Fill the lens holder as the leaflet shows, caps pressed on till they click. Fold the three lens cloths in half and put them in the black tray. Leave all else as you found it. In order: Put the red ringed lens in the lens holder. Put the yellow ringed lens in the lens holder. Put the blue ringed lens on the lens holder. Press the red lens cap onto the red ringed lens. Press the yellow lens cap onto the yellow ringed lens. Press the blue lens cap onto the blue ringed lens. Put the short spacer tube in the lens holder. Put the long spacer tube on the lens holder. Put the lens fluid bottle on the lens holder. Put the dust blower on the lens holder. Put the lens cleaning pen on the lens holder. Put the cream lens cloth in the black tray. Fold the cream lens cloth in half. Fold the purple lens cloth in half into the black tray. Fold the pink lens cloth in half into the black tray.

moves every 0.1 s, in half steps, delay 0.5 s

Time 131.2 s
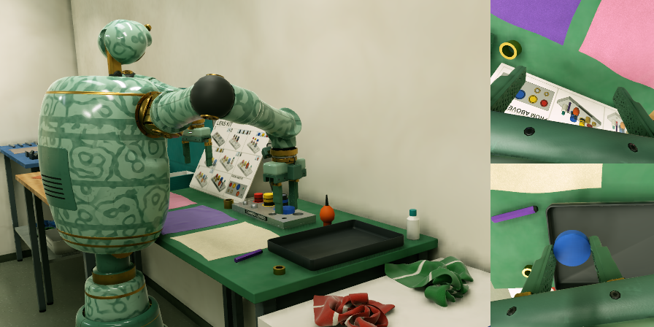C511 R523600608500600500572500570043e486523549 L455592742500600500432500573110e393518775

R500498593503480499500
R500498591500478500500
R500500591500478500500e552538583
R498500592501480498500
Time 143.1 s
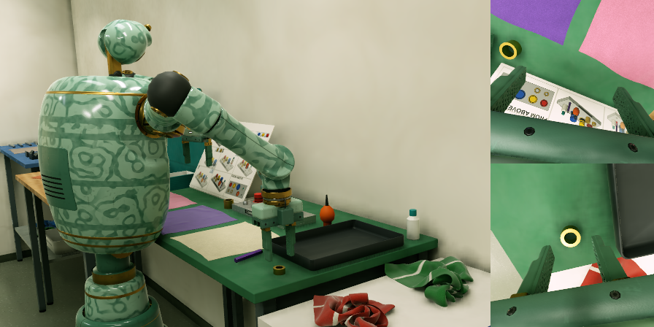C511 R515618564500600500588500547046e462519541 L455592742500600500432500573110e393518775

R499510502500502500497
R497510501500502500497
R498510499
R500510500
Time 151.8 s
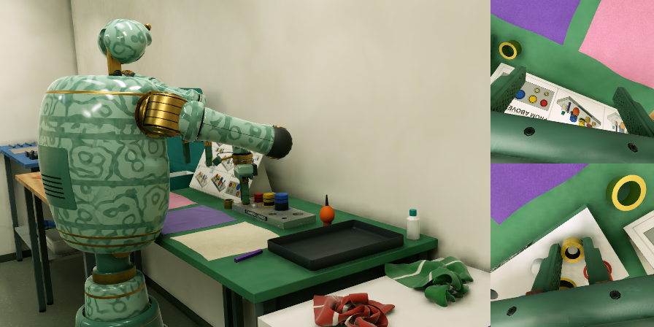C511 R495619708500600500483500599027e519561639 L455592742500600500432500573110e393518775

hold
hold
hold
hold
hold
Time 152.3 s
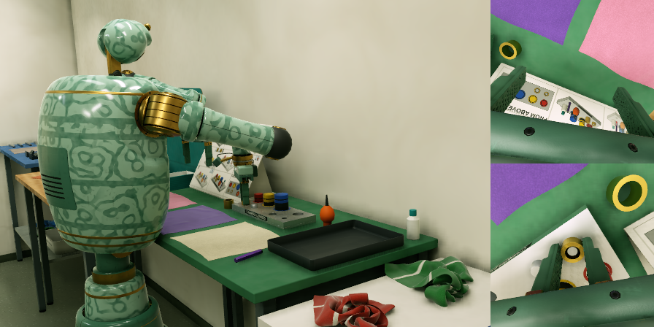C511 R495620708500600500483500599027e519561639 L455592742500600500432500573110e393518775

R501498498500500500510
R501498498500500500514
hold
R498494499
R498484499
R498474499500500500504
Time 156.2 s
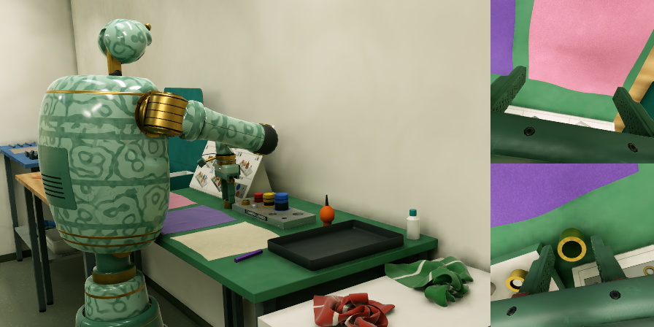C511 R480622723500600500459500591047e510562657 L419589751500600500450500586110e353521780

R501498498500500500500
hold
hold
hold
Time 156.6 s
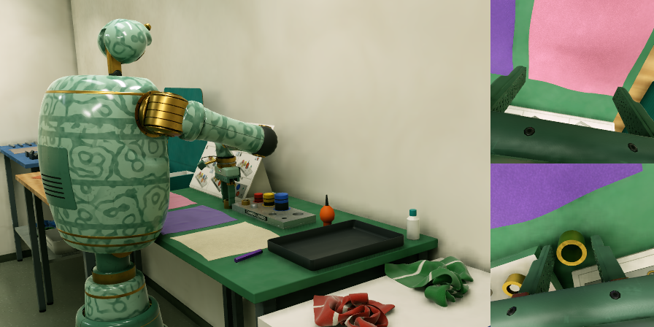C511 R480623723500600500459500591047e510562657 L419589751500600500450500586110e353521780

R498500499500500500495
hold
R500500500500500500496
hold
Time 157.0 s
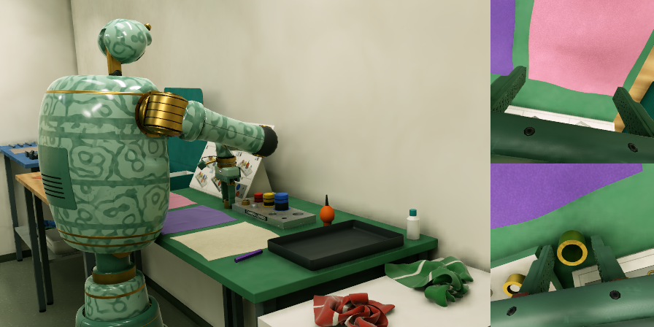C511 R480623723500600500459500591041e510562657 L419589751500600500450500586110e353521780

hold
R500498500500500500490
R500498500500500500490
R498498499500500500490
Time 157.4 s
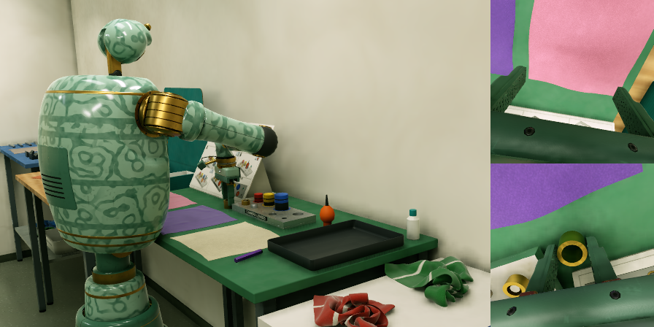C511 R480623723500600500459500591034e510562657 L419589751500600500450500586110e353521780

hold
hold
hold
hold
hold
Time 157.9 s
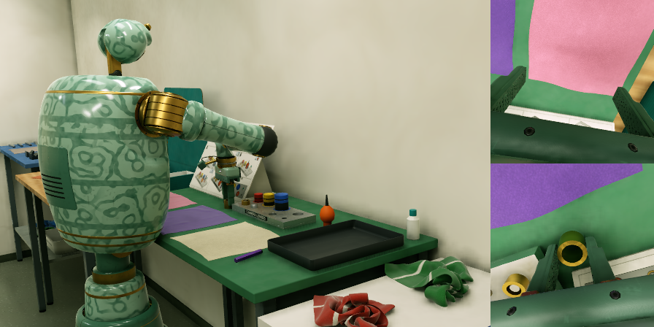C511 R480623723500600500459500591034e510562657 L419589751500600500450500586110e353521780

R500484500
R501468498
R502452496
R501444494e512476498
R504454491500502500500
R511470485
R522480473500504500500
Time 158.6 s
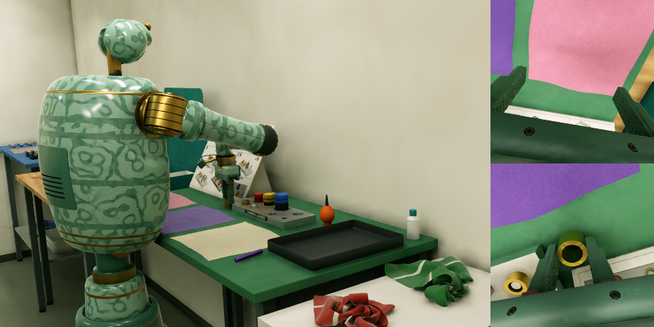C511 R480620723500600500459500591034e511560657 L419589751500600500450500586110e353521780

R535486458500506500500
R544490447500506500500
R548492442500506500500
R549494440498506499500
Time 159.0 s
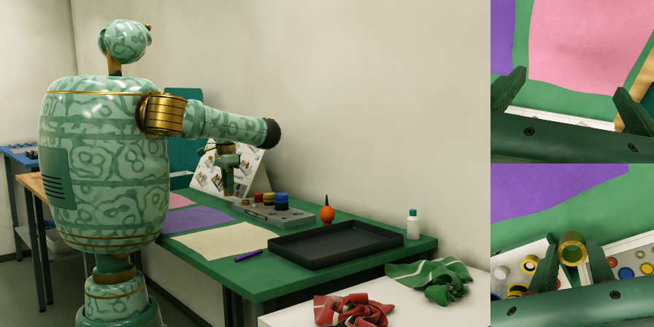C511 R482611721500600500460500592034e514555656 L419589751500600500450500586110e353521780

R548496442498506499500e521498435
R542504448500506500500
R534512456500504500500
R525514467
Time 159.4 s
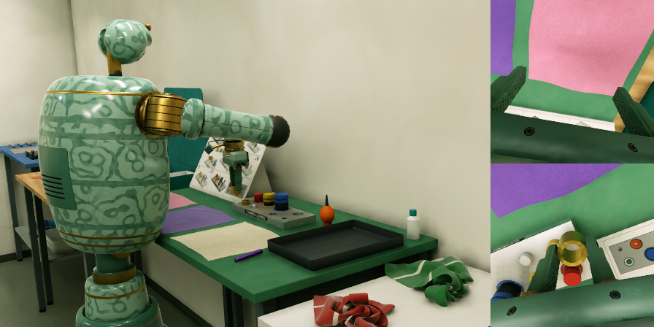C511 R491608710500600501464499593034e520553643 L419589751500600500450500586110e353521780

R516512478498502499500
R507506490
R502500496
hold
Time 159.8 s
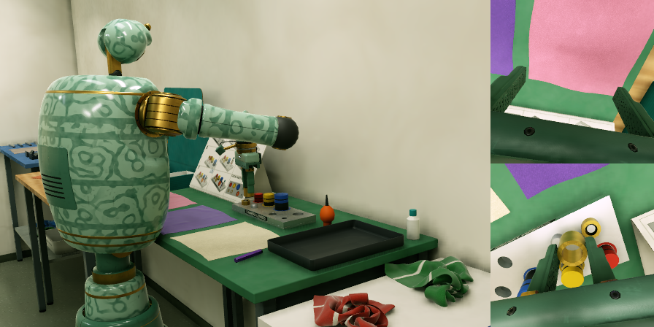C511 R500609699500600501468499595034e524554630 L419589751500600500450500586110e353521780

hold
hold
R499502502
R499506502
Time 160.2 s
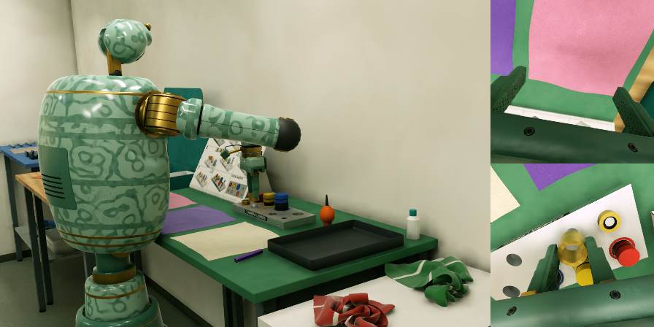C511 R502611696500600500469500595034e524554627 L419589751500600500450500586110e353521780

R498508499
R498508499
R498506499
R500506500
R500506500
R499506497
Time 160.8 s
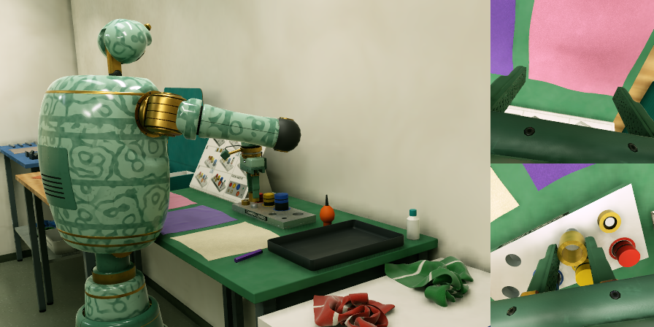C511 R502612696500600500469500595034e524555627 L419589751500600500450500586110e353521780

R499504497
R500504500
R500506500
R500506500
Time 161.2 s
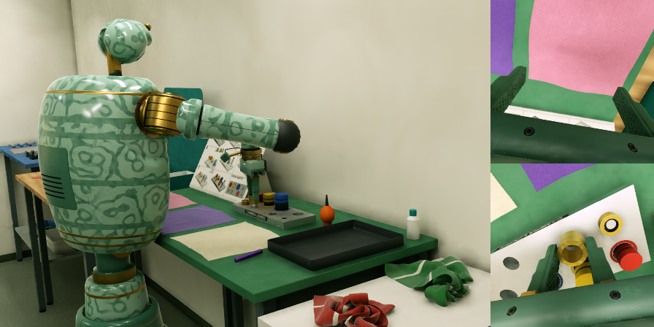C511 R502614696500600500468500595034e524555627 L419589751500600500450500586110e353521780

R498504499
R498504499
R498504499
R500504500
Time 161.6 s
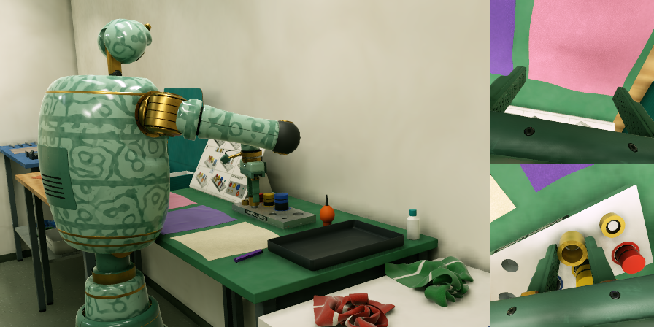C511 R502615696500600500469500595034e524556627 L419589751500600500450500586110e353521780

R500504500
hold
R500498500
hold
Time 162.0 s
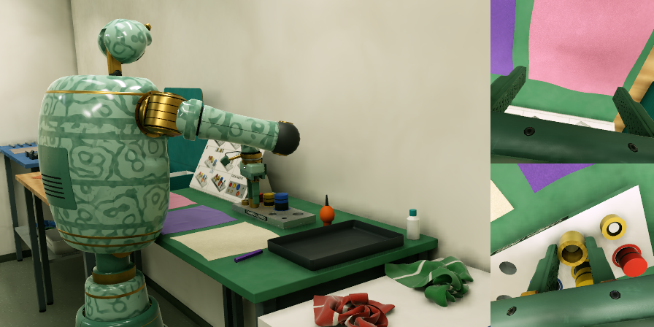C511 R502617696500600500469500595034e523557627 L419589751500600500450500586110e353521780

hold
hold
hold
hold
R498498499500500500510
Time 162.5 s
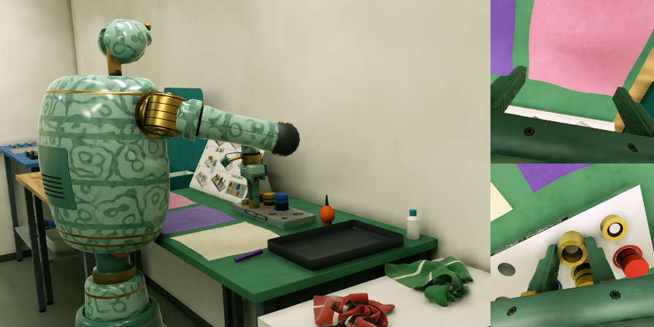C511 R502617696500600500469500595034e523557627 L419589751500600500450500586110e353521780

R498498499500500500513
hold
R501496498
R501484498
R500472500502500501504
R498464499
R498460499
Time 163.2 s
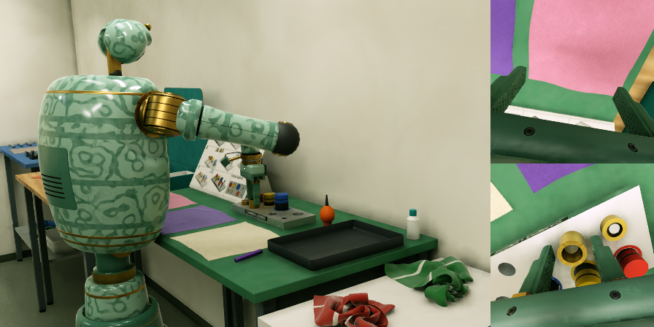C511 R502617696500600500469500595047e523557627 L419589751500600500450500586110e353521780

R500474500
R500490500
hold
hold
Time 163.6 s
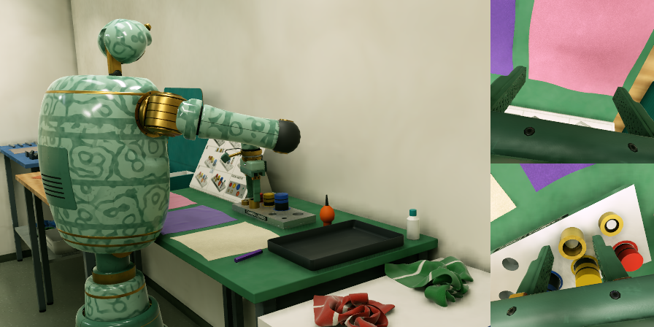C511 R502612696500600501469499595051e524554627 L419589751500600500450500586110e353521780

R504482495499502497500
R509464489
R518452479500504496500
R526450470501504494500
R536460461501504492500
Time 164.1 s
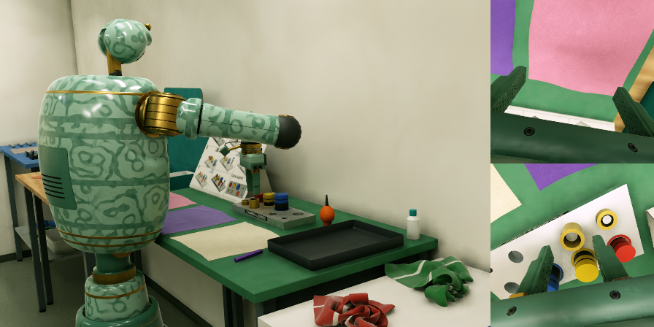C511 R502609696500600501468499595051e525552627 L419589751500600500450500586110e353521780

R546472452502506490503
R556480445503506488500
R563484440503506488500
R569486436503506488500
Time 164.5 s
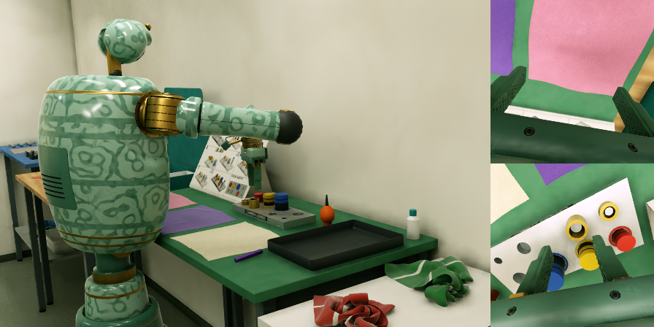C511 R505601693503600500471501596051e526546623 L419589751500600500450500586110e353521780

R572486433503506488500
R575488430503506488500
R575490430501506487500
R575492432501506487500
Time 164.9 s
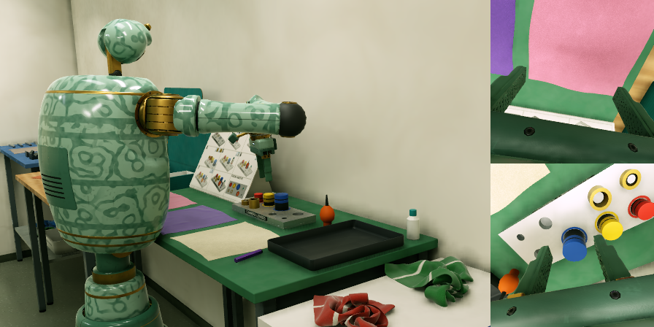C511 R516595682511599502475501597054e526541608 L419589751500600500450500586110e353521780

R576494434503506488500
R572496437503506488500
R571498439501506487500
R571502439501504487500
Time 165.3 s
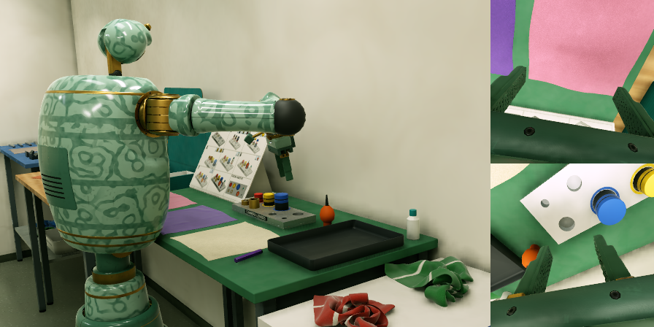C511 R532592667519598504479500598054e523538590 L419589751500600500450500586110e353521780

R570504438500504489500
R569504440500504489500
R571506441503502488500
R570510443503502488500
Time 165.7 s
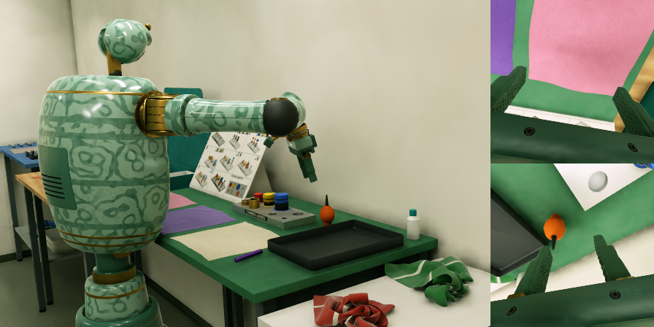C511 R548591653528596505483500599054e517538578 L419589751500600500450500586110e353521780

R571510441501504487500
R570512443500504489500
R570512447502502490500
R570518452501502492500
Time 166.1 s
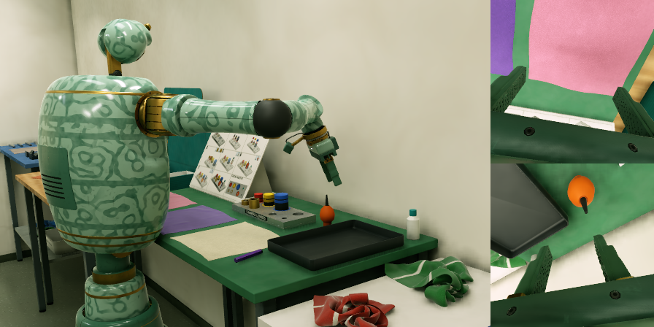C511 R564592639536593505486501599054e512537570 L419589751500600500450500586110e353521780

R572522454501500494500
R569528460500500496500
R564530466500500496500
R552526474
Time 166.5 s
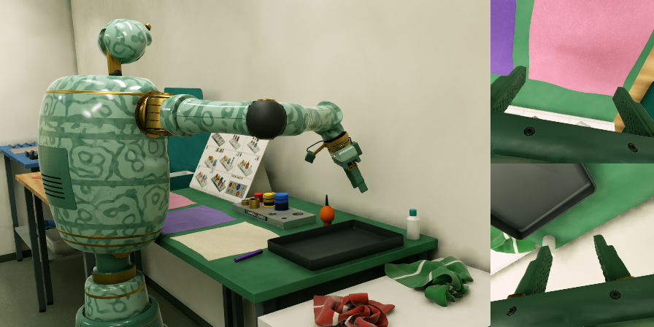C511 R579595627543590505488500599054e510537567 L419589751500600500450500586110e353521780

R535518484501500498500
R516508494
hold
hold
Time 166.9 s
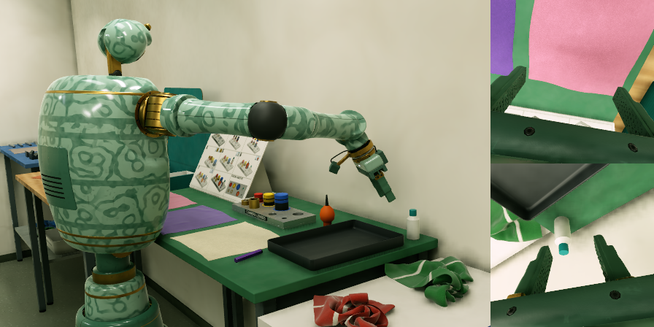C511 R595601617547588505489501599054e513539571 L419589751500600500450500586110e353521780

R499500502
hold
R500504500
R502508501
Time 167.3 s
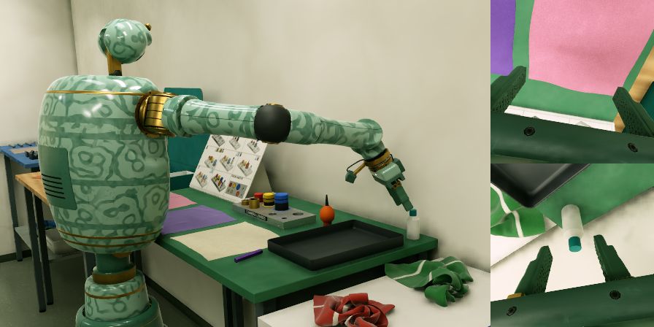C511 R601604613547588505488500599054e514541573 L419589751500600500450500586110e353521780

R504510502
R503510503
R501510503
R503510499
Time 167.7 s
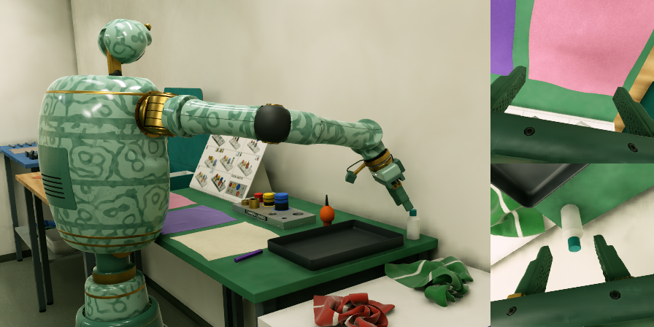C511 R601605613548588505488501599054e514541574 L419589751500600500450500586110e353521780

R503510499
R502510501
R504508502
R504508502501500498497
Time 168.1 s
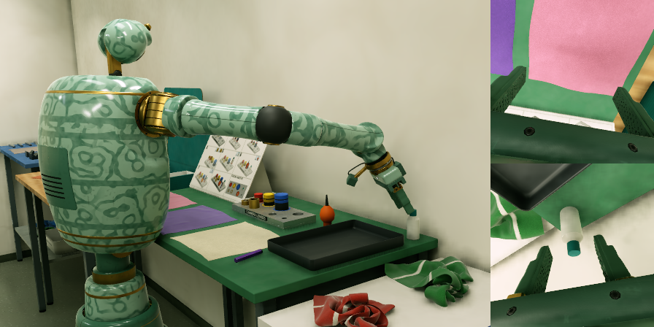C511 R602607614548588505488500599054e515542575 L419589751500600500450500586110e353521780

R504510502
R503510499
R503508499
R504508502
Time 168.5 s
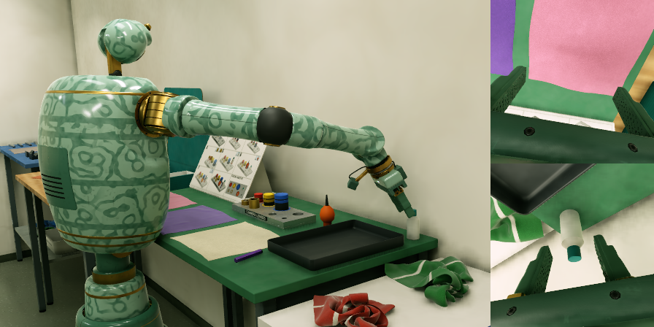C511 R603609614548588505489500599054e516542576 L419589751500600500450500586110e353521780

R504510502
R504510502
R504508502500500500497
R504508500
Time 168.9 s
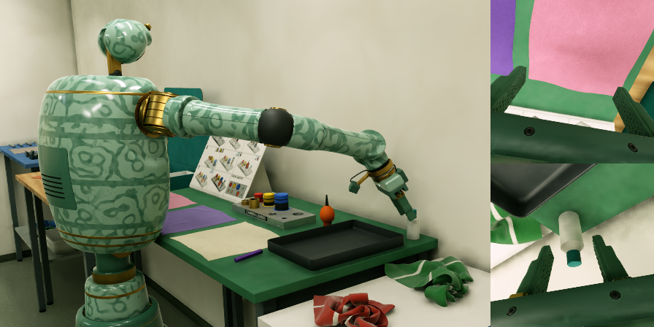C511 R604612614548587505489500599051e516543577 L419589751500600500450500586110e353521780

R504508500
R504510500
R504510500
R504508500
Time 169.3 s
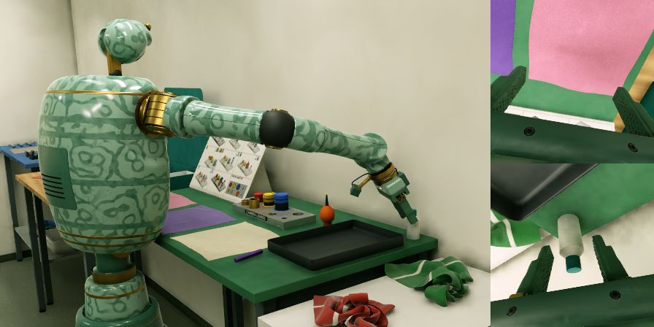C511 R605614615548588505489500599050e517545579 L419589751500600500450500586110e353521780

R504508500
R504508500
R506508502
R506508501
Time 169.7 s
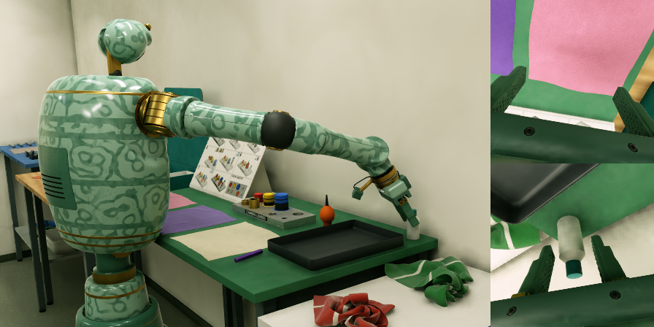C511 R606616615548588505489500599048e518546580 L419589751500600500450500586110e353521780

R504508500
hold
hold
R500498500500500500494
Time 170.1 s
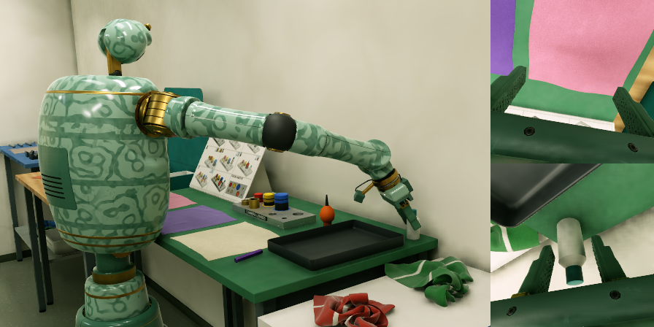C511 R607618615548588505489500599048e518547582 L419589751500600500450500586110e353521780

hold
R500500500500498500497
R498500499
R498498499500500500500
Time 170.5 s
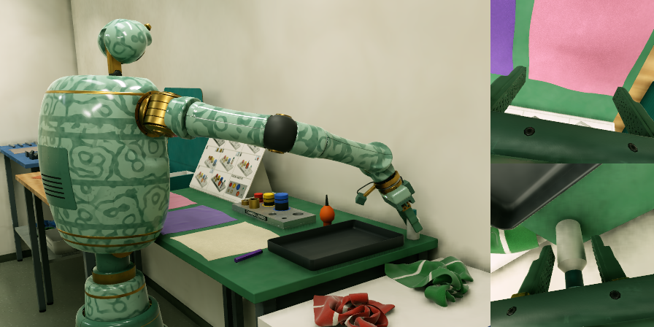C511 R608620615548588505489500599048e519548583 L419589751500600500450500586110e353521780

hold
hold
R500500500500500500495
hold
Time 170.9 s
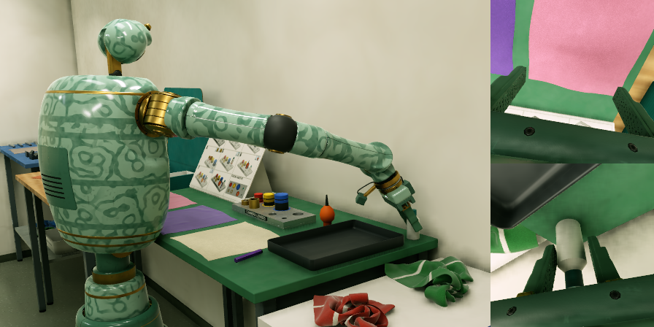C511 R608620615548588506488500599040e519548583 L419589751500600500450500586110e353521780

hold
R497498501500500500496
hold
R500498500500500500497
R501500498500500500494
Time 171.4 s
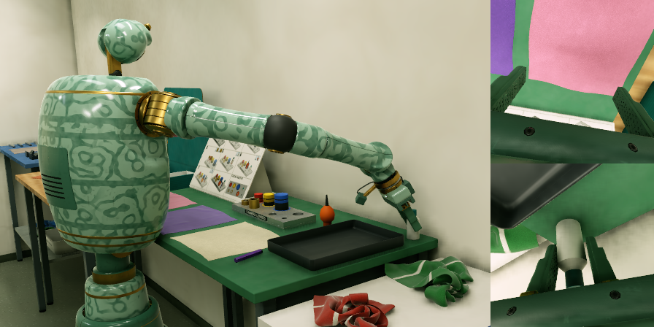C511 R608620615548588505488500599035e519548583 L419589751500600500450500586110e353521780

hold
hold
R498498499500500500504
hold
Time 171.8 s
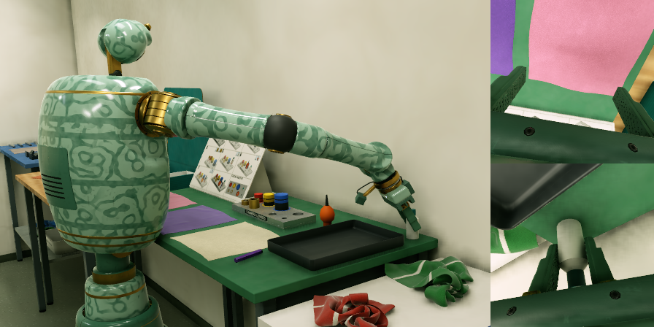C511 R608619615548588505488500599031e519548583 L419589751500600500450500586110e353521780

hold
R498482499
R494464498
R487444495
R479432498
R470432505500504500500
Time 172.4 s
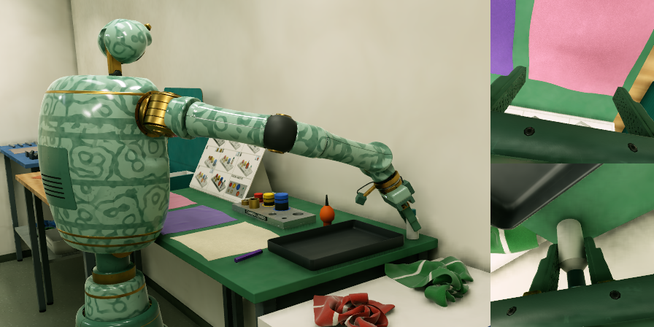C511 R608619615548588505488500599030e519548583 L419589751500600500450500586110e353521780

R462440512500508500500
R449448524502510501500
R434454533502512501500
R425458540500512500500
